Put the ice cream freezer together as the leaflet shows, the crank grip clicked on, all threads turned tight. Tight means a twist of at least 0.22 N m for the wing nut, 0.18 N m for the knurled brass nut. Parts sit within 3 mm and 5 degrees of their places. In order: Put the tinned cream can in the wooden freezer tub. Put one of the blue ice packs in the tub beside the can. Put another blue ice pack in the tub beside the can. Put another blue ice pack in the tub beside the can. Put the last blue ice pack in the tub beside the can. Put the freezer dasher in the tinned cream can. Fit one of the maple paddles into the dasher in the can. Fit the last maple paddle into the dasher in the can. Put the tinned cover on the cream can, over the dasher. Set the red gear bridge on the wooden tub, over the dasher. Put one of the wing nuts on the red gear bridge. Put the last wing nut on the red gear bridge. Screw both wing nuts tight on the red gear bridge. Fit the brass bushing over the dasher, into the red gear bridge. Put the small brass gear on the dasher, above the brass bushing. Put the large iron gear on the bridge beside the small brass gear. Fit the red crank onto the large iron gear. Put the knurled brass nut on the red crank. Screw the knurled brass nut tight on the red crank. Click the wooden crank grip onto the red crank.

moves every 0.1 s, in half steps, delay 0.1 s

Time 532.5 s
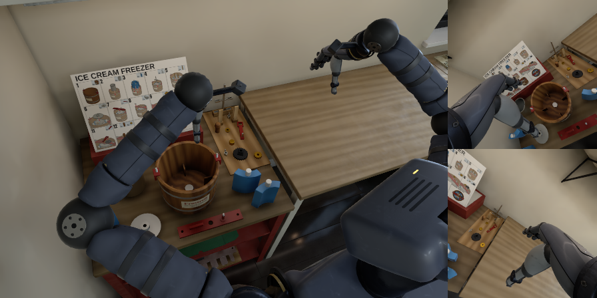C551 R588629431500600500469500595096t515488623i521606624m504606625r487607622l472604602e659623383 L491637387500600500530500405096t515512623i521394624m504394625r487393622l472396602e448624308

L507498502 B500500436
B500500430
B500500427
B500500428
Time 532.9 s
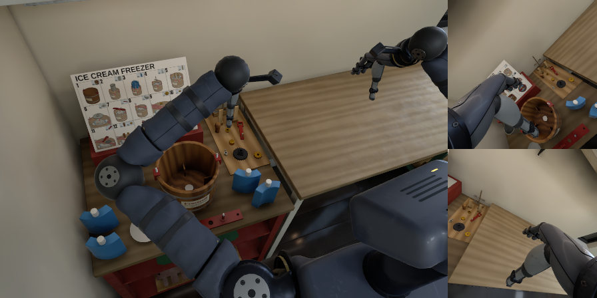C551 R619630426500600500489500599096t515488623i521606624m504606625r487607622l472604602e678623367 L516637403500600500511500401096t515512623i521394624m504394625r487393622l472396602e457624332

B500500432
B500500439
B500500449
B500500461
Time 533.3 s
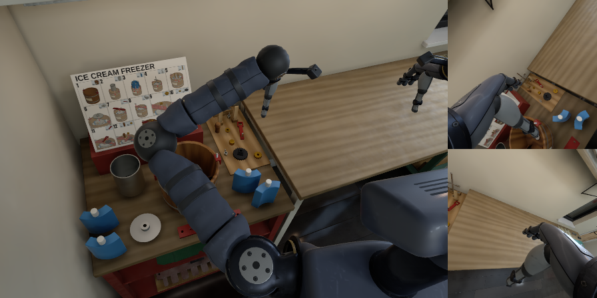C551 R651630414500600500510500600096t515488623i521606624m504606625r487607622l472604602e697623341 L545637413500600500490500401096t515512623i521394624m504394625r487393622l472396602e475624360

R496498499 L496500499 B500500475
B501500490
R494498502 L494500500 B508500499
B522500502
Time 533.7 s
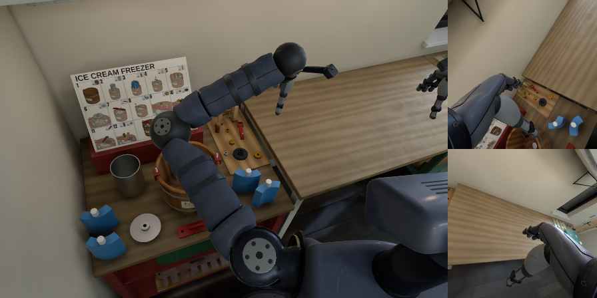C551 R657629411500600500514500599096t515488623i521606624m504606625r487607622l472604602e700623335 L551637415500600500485500401096t515512623i521394624m504394625r487393622l472396602e479624365

B537500501
B548500501
B554500501
R502504506 B555500500
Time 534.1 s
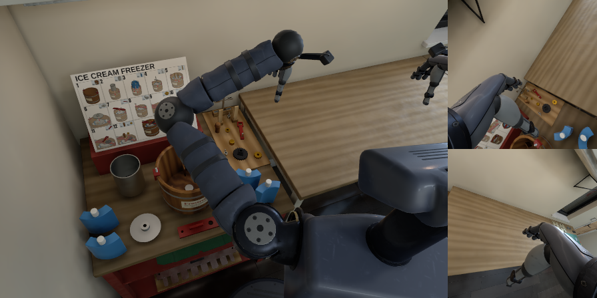C551 R659629428500600500514500599096t515488623i521606624m504606625r487607622l472604602e702622350 L552637431500600500486500401096t515512623i521394624m504394625r487393622l472396602e480624378

B550500500
B540500500
B526500500
B511500501
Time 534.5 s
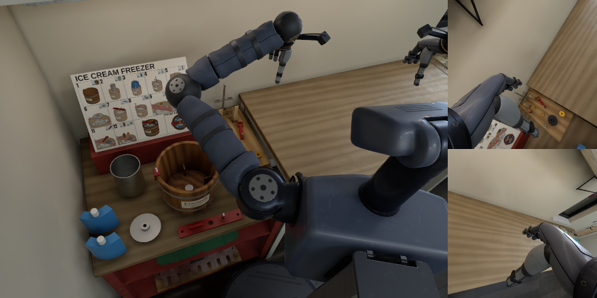C551 R662630449500600499514501599096t515488623i521606624m504606625r487607622l472604602e705623371 L555637452500600500486500401096t515512623i521394624m504394625r487393622l472396602e483624399

B502500506
B499500516
B499500528
R496502506 L495502504 B500500539
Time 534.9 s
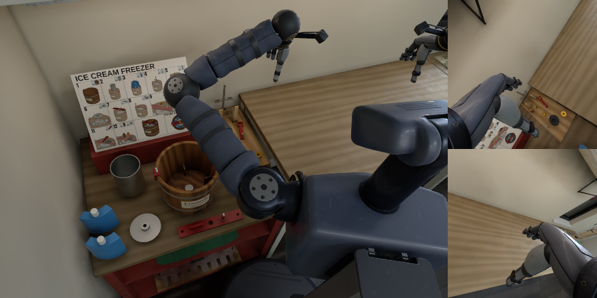C551 R658629450500600500511500599096t515488623i521606624m504606625r487607622l472604602e704622376 L552636451500600500489500401096t515512623i521394624m504394625r487393622l472396602e482624400

R494504508 B500500549
L496502501 B500500558
R497498497 B500500565
B500500571
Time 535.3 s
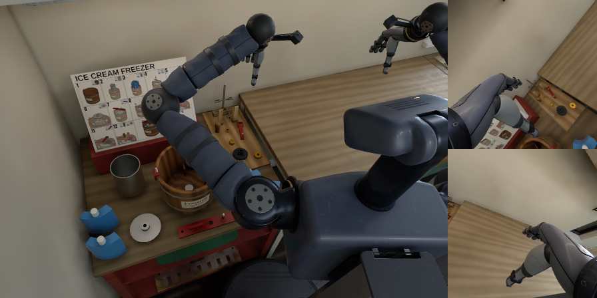C551 R635630461500600500496500600096t515488623i521606624m504606625r487607622l472604602e694623392 L530637445500600500504500400096t515512623i521394624m504394625r487393622l472396602e470624384

L497498497 B500500575
R498500501 B500500578
B500500579
L500500500 B500500578
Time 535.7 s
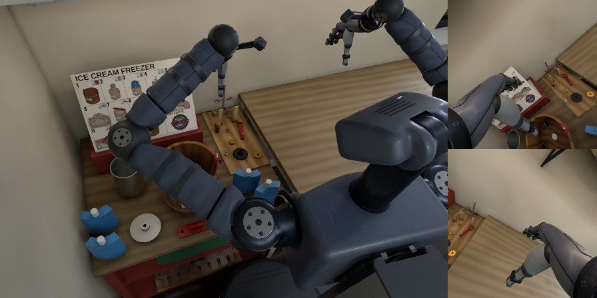C551 R595630469500600500470500596096t515488623i521606624m504606625r487607622l472604602e667622419 L498637426500600500529500404096t515512623i521394624m504394625r487393622l472396602e455624349

B500500575
B500500571
B500500566
B500500558
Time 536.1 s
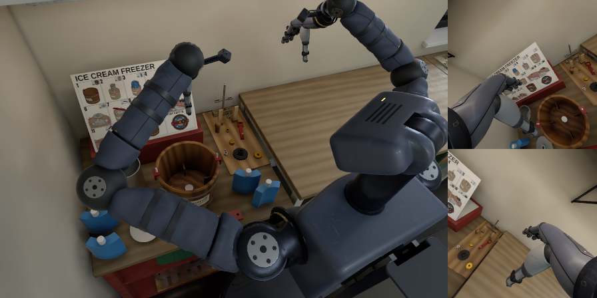C551 R565629467500600500453500588096t515488623i521606624m504606625r487607622l472604602e648622431 L478637407500600500547500412096t515512623i521394624m504394625r487393622l472396602e450624327

L503500501 B500500549
B500500540
R504498501 B500500529
B500500518
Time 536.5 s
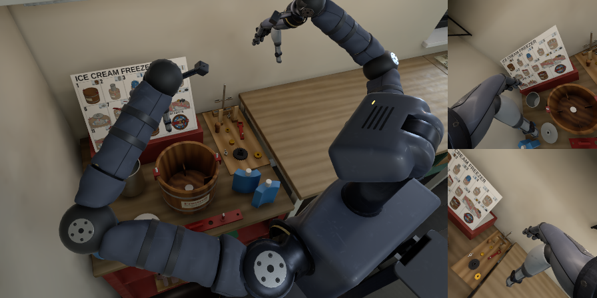C551 R543629463500600500441500581096t515488623i521606624m504606625r487607622l472604602e629622439 L465637391500600500559500419096t515512623i521394624m504394625r487393622l472396602e450624306

R505500503 L503498503
hold
L503500503
hold
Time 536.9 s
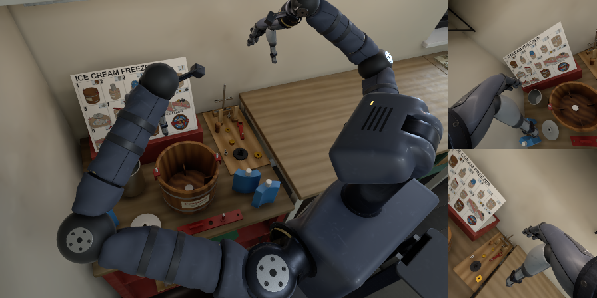C551 R541629462500600500439500579096t515488623i521606624m504606625r487607622l472604602e625622441 L464637389500600500561500421096t515512623i521394624m504394625r487393622l472396602e450624302

hold
hold
Lt500501499i500498499
Lt500508497i500491496m500495498r500498499
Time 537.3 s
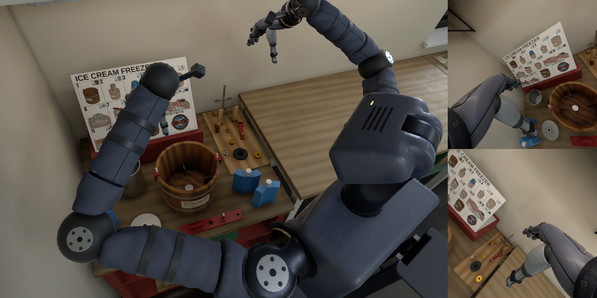C551 R541629462500600500439500579096t515488623i521606624m504606625r487607622l472604602e625623441 L464637389500600500561500420096t515512623i521394624m504394625r487393622l472396602e450624302

Lt499515492i500484491m500490494r500492495l499495497
Lt501520487i500478485m500481487r500485490l499489492
Lt501517487m500481486r500483488l498482484
Lt500510491i500490490m500487490l499487487
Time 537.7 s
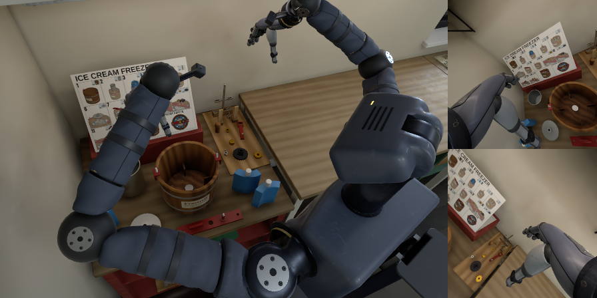C551 R541629462500600500439500579096t515488623i521606624m504606625r487607622l472604602e625623441 L464637389500600500561500420096t516528614i521377615m504380616r487382615l471388597e450624302

Lt499506494i500495494m500494494r500492494
Lr500494495l499495494
Lt500499501i500501501m500501501r500498498l500498498
L492512503t500492507i500511509m500510509r500511509l502506507
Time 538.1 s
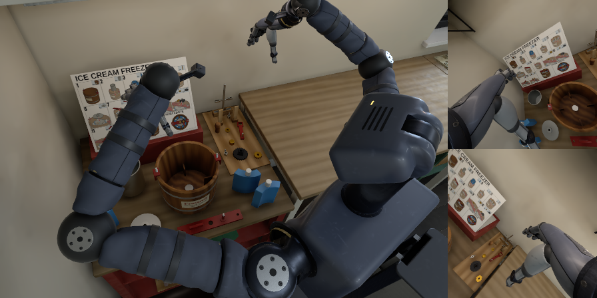C551 R541629462500600500439500579096t515488623i521606624m504606625r487607622l472604602e625623441 L464637389500600500561500420096t515536607i521370607m504370608r487370606l469375584e450624302

L480534509500502500500t500488510i500512510m500511510l502509510
L467558515t500489508i500507505m500506505r500506504l502505505
L456578521500504500500t500487506i500506502m500503499r500503501l501504504
L451588523t500503497i500503502m500504502r500502501l500503503
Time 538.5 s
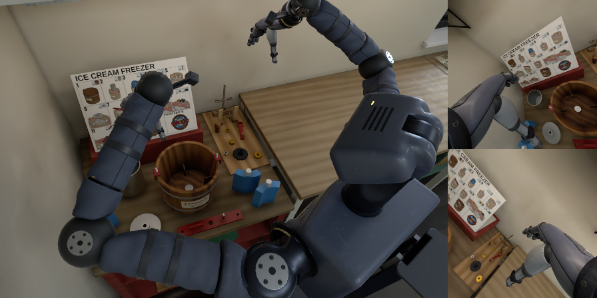C551 R541629462500600500439500579096t515488623i521606624m504606625r487607622l472604602e625623441 L459646391500600500560500420096t515525616i521381616m504380617r487381614l472384593e449628301

L449590524500504500500t500504497
L449588524t500505498m500502503e497534491
L451588525500504500500
L451586525503504501500t500497502
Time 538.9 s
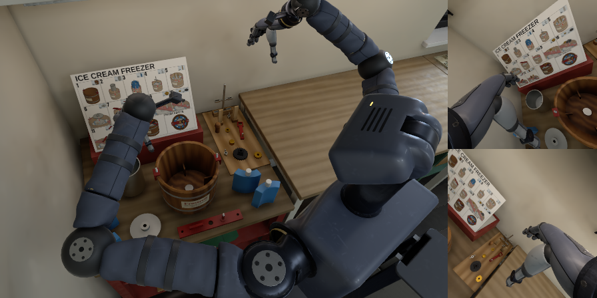C551 R541630462500600500439500579096t515488623i521606624m504606625r487607622l472604602e625623441 L447667397500600499557499418096t515526615i521384618m504383619r487383615l472386595e448638300

L451588525503504501500t500487506i500507503m500504501
L451588523500504500500t501469509i500517506m500510503
L451588523500504500500t500499501i500499500m500499500
L451588523t500509496i500493497m500496499
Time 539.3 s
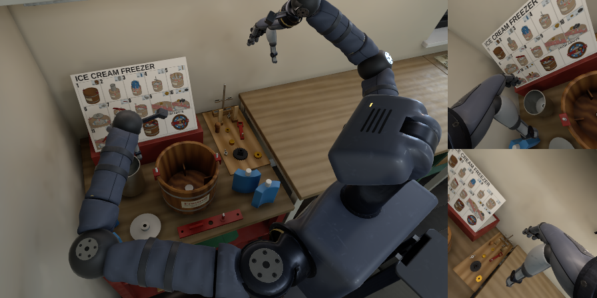C551 R541629462500600500439500579096t515488623i521606624m504606625r487607622l472604602e625623441 L438684402501600500554499416096t515507623i521395622m504389621r487383615l472386595e448645301

L451588523501504502500e506532523
L451588525t500507497e508530529
L451586523503504501500e508530531
L460578520
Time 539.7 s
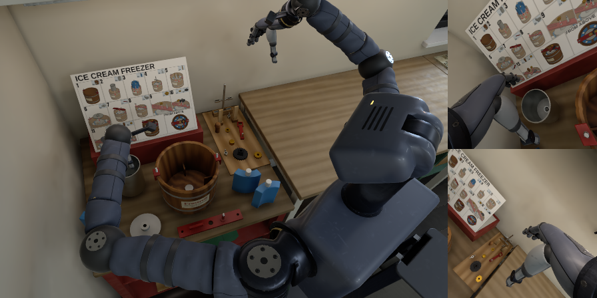C551 R541629462500600500439500579096t515488623i521606624m504606625r487607622l472604602e625622441 L427703407500600499552499415096t515522617i521384618m504384619r487383615l472386595e449652306

L475562513
L489538506500500500500
L496514501
hold
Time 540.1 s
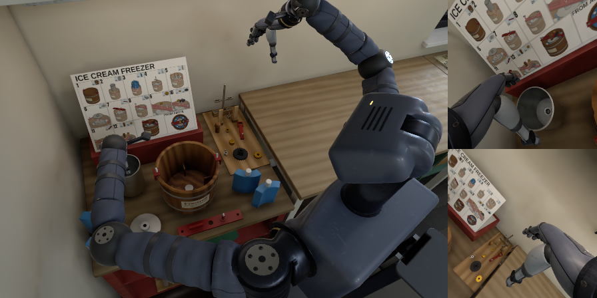C551 R541630462500600500439500579096t515488623i521606624m504606625r487607622l472604602e625623441 L422715410500600500551500414096t515522618i521384618m504384619r487383615l472386595e451657310

hold
L502502499
L503520497
L504540494
L504550492
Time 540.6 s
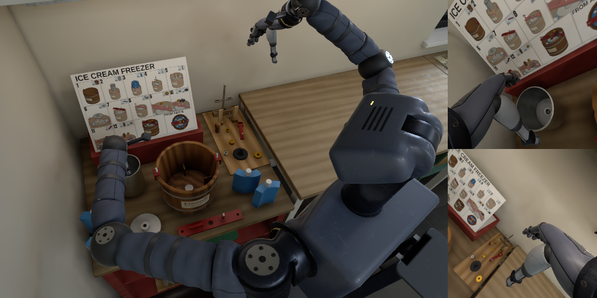C551 R541629462500600500439500579096t515488623i521606624m504606625r487607622l472604602e625623441 L422717409500600500551500414096t515522617i521384618m504384619r487383615l472386595e451658310

L503548495
L501544497
L500536500
L500522500
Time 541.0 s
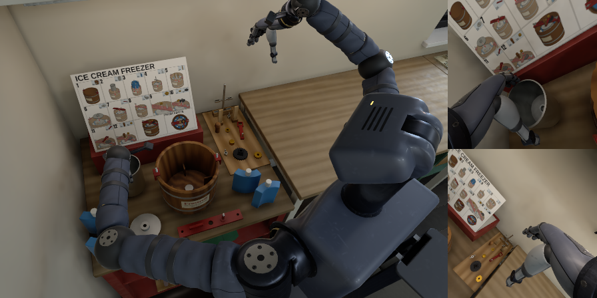C551 R541629462500600500439500579096t515488623i521606624m504606625r487607622l472604602e625623441 L423728408500600500551500414096t515522617i521384618m504384619r487383615l472386595e453664311

hold
hold
Lt500496503i500504503m500504503r500503502l500504503
Lt500495503i500505503m500505503r500504503l500505504
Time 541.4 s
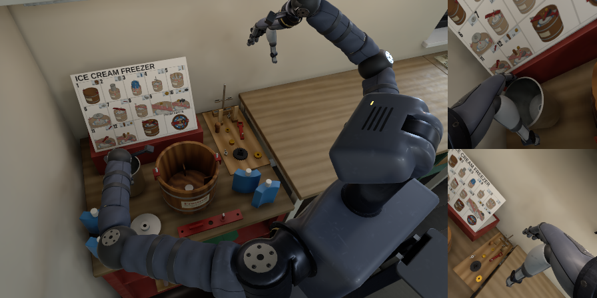C551 R541629462500600500439500579096t515488623i521606624m504606625r487607622l472604602e625623441 L423730408500600500551500414096t515522618i521384618m504384620r487384616l472387596e453664311

L500500500i500501500m500505503r500504503
Lm500505503r500505503l500504503
Li500499499m500505502r500505503l500507505
Lt500499500m500505502r500505503
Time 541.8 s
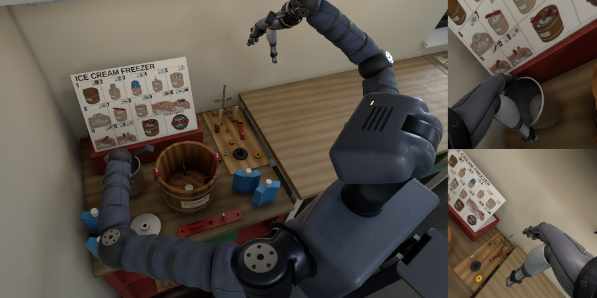C551 R541629462500600500439500579096t515488623i521606624m504606625r487607622l472604602e625623441 L423730409500600500551500414096t515518620i521385618m504390624r488389619l472392600e453664311

Li500499500m500501500l500503502
Lt500477505i500511504m500506501l500498499
Lt501453503i499523506m500513501
Lt503436496i499532506m500520501
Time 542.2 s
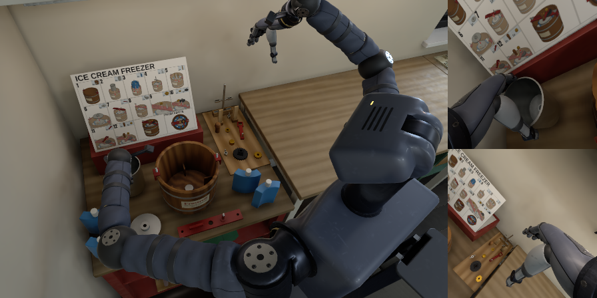C551 R541629462500600500439500579096t515488623i521606624m504606625r487607622l472604602e625623441 L423730408500600500551500414096t515512622i521387619m504392624r488393622l471396602e453664311

L500502500i499531506m500522501
Li499531506m501524501
Lm501525501
Li499532506
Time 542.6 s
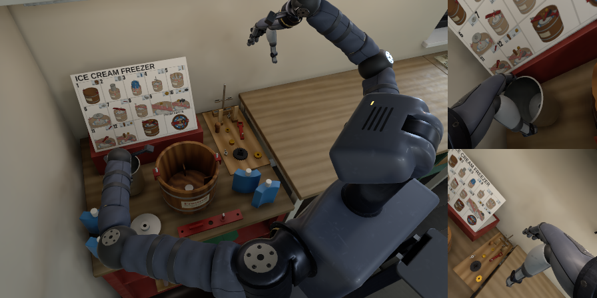C551 R541629462500600500439500579096t515488623i521606624m504606625r487607622l472604602e625623441 L423729408500600500551500414096t515506623i521387618m503390624r488393622l471395602e453664311

hold
Li499534507m501528502r500508502
hold
hold
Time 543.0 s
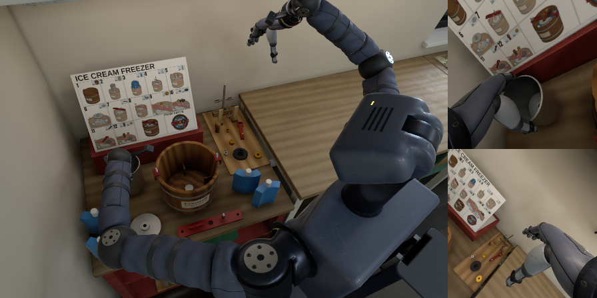C551 R541629462500600500439500579096t515488623i521606624m504606625r487607622l472604602e625623441 L423729408500600500551500414096t517504624i521384617m503387623r487393622l471395602e453664311

hold
Lt499447493i499537508m502531502
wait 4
Lt498448493r502507502
hold
hold
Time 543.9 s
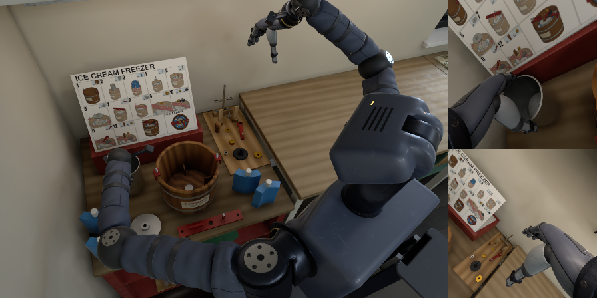C551 R541629462500600500439500579096t515488623i521606624m504606625r487607622l472604602e625623441 L423729408500600500551500414096t516504624i521384617m503387623r487392622l471395602e453664311

hold
L502484499
L504462499t498448494i498538508r502508502
L507434502503502501500e488464489
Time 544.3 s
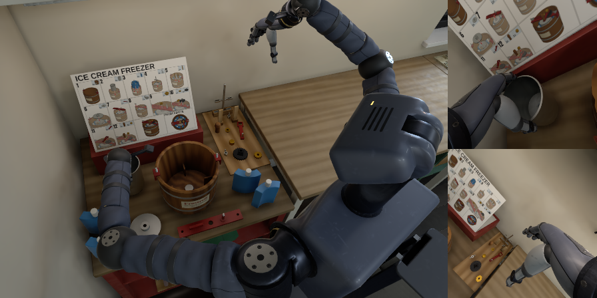C551 R541629462500600500439500579096t515488623i521606624m504606625r487607622l472604602e625623441 L423729408500600500551499414096t515504624i522385617m503387624r487392621l471395602e453664311

L517416501501504502500e487460487
L525402498500504500500e489460485
L531396498500504500500e490460484
L529392499500506500500e492458488
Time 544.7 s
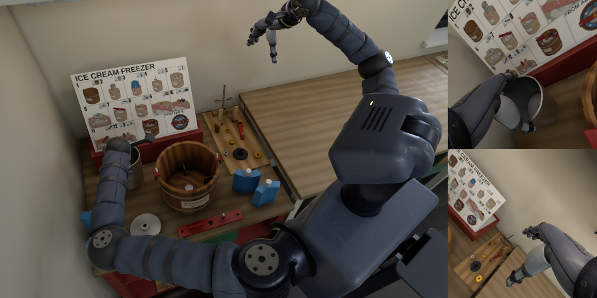C551 R541629462500600500439500579096t515488623i521606624m504606625r487607622l472604602e625623441 L426713408500600500549500413096t515504624i522385617m503387624r487392621l471395602e450657308

L529394499500506500500t498449494i498539508m503532502r502509502e494462494
L531394498500504500500e496460493
L537396496500504500500e497460497
L549404496500506500500e497458499
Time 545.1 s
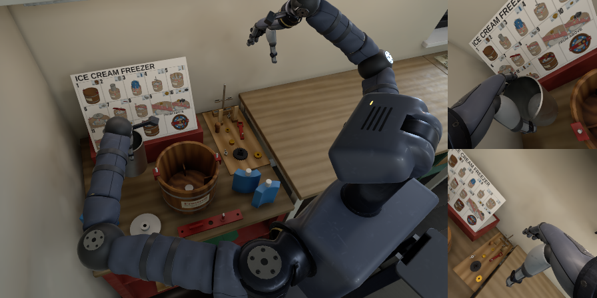C551 R541629463500600500439500579096t515488623i521606624m504606625r487607622l472604602e625622441 L432690408499600500546500411096t514504624i522385617m504387624r487392621l471395602e449648306

L564416495500506500500
L583438495499506498500t500449494i496540507m502533501r502510502
L597458495499506498500
L605480492500506500500
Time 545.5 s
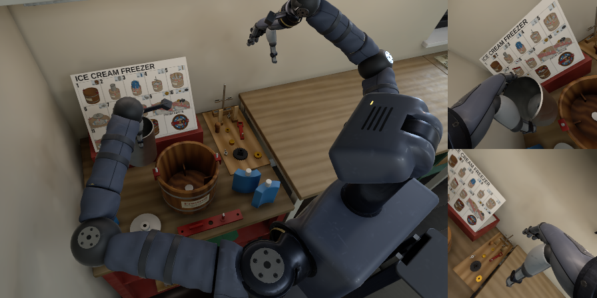C551 R541629462500600500439500579096t515488623i521606624m504606625r487607622l472604602e625622441 L446673407500600500543500410096t514504624i522385617m504387624r487392621l471395602e449641306

L605494492500506500500
L605508492500506500500
L601518493500506500500e503502520
L585544495499506498500t501449494r502511503e502512518
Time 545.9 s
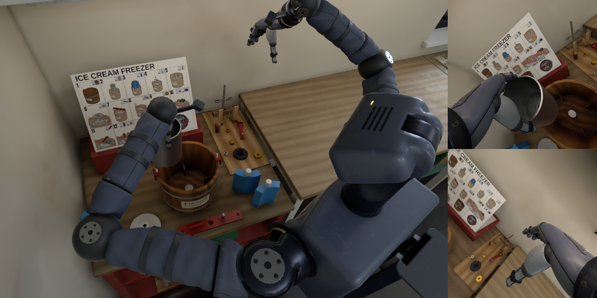C551 R541629462500600500439500579096t515488623i521606624m504606625r487607622l472604602e625622441 L468671405499600500539500408096t514504624i522385617m504387624r487392621l471395602e449640308

L564570495e501526510
L537594496500504500500e504544505
L515598499i497541507r502509502e501546497
L504604499e502546493
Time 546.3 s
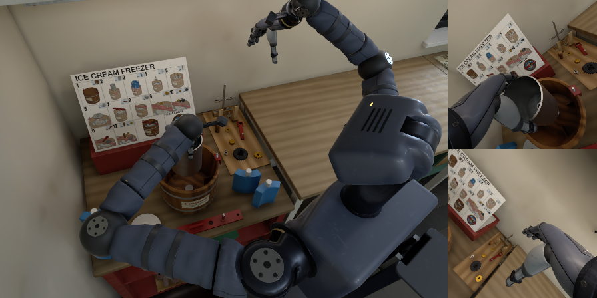C551 R541629463500600500439500579096t515488623i521606624m504606625r487607622l472604602e625623441 L482686404499600500536500407096t516504624i522385617m504387624r487393622l471395602e450646311

L501602497
L500578500
L502558499
L502528499
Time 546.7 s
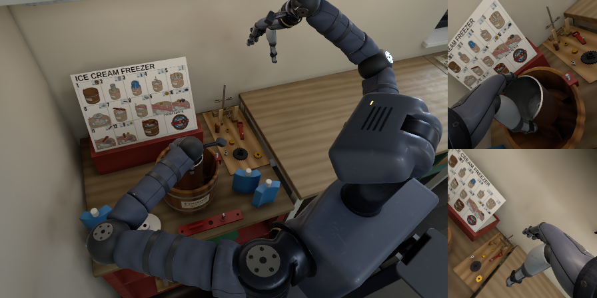C551 R541629463500600500439500579096t515488623i521606624m504606625r487607622l472604602e625623441 L483708404500600500535500406096t515504624i522385617m504387624r487393621l471395602e451657310

hold
hold
hold
hold
hold
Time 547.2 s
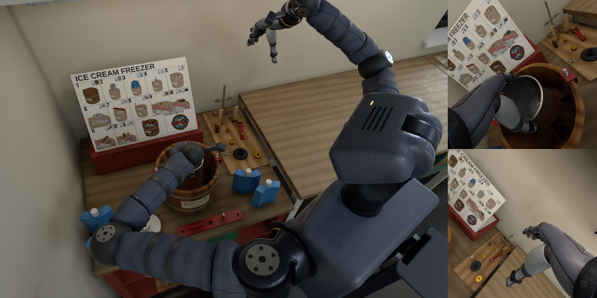C551 R541629462500600500439500579096t515488623i521606624m504606625r487607622l472604602e625623441 L483711404500600500535500406096t515504624i522385617m504387624r487393621l471395602e451658310

L499496498
hold
L500496500
hold
Li496542507m502532501r503508502
L500506500
L498526501501500497500
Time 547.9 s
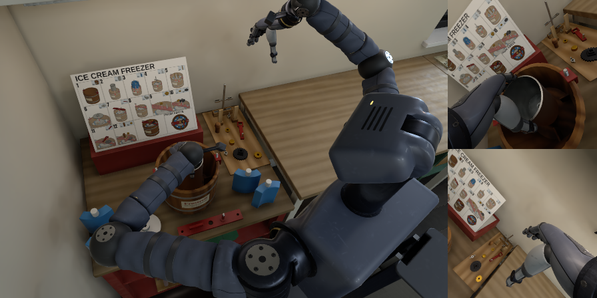C551 R541629463500600500439500579096t515488623i521606624m504606625r487607622l472604602e625623441 L483711404500600500535500406096t515504624i521385617m504387624r487393621l471395602e451658310

L498544501
L497552499502500499500
L500546500e504516499
L502532499
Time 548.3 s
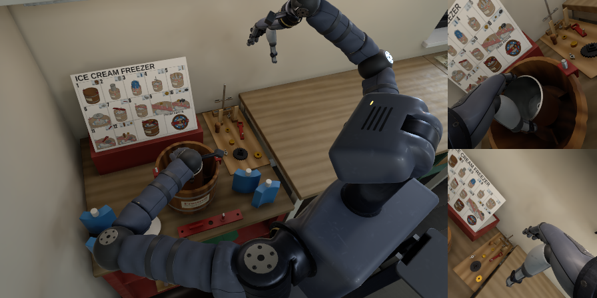C551 R541629463500600500439500579096t515488623i521606624m504606625r487607622l472604602e625623441 L482721404501600501535501406096t515504624i521385617m503387624r487393621l471395602e452662310

L502518499
L502516499
L500510500
L500504500
